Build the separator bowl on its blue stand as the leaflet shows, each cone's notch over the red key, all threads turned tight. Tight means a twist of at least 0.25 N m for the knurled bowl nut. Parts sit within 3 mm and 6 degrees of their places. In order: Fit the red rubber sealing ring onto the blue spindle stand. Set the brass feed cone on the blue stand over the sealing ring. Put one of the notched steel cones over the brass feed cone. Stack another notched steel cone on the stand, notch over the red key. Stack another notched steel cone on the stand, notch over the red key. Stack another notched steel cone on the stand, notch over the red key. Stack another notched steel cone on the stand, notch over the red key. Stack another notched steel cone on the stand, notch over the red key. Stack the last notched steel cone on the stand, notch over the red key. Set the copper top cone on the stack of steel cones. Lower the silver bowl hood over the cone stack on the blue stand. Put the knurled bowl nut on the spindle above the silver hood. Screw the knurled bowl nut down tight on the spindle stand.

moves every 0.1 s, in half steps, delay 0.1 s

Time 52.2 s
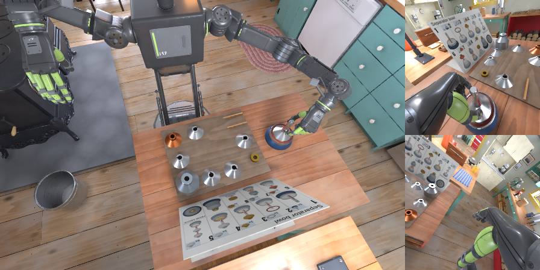C564 R399613346500600501519501402096t515488623i521606624m504606625r487607622l472604602e343593419 L591680346457589515532500595032t515486624i515422625m506456570r490459562l479461556e590650427

L438430470500496500500r500500502l500500502
L406470451500494500500r500500502
L392504440499494501500l500500501
L388526436499494501500r500501501l500500501
L388532436500492500500r500501501
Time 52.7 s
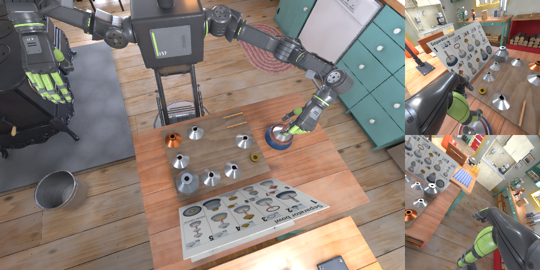C564 R398613346500600501519501402096t515488623i521606624m504606625r487607622l472604602e343593419 L574666336457589513529500596033t515486624i515421625m506456574r490459565l478461559e588648421

L386532437500492500500e475518460
L389528440499494501500
L389528440497494500500
L389530437497492500500
L389532437499492501500
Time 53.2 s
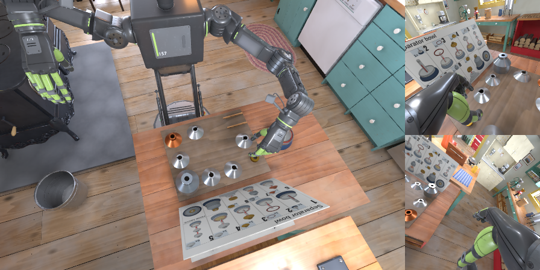C564 R398613346500600501519501402096t515488623i521606624m504606625r487607622l472604602e343593419 L543675318456589511523499597033t515486624i515421625m506456574r490460566l478461559e580653408

L392534437499492501500
L399540441499492499500
L408552446499492499500e440514452
L432556461499494501500
L464554480499494501500
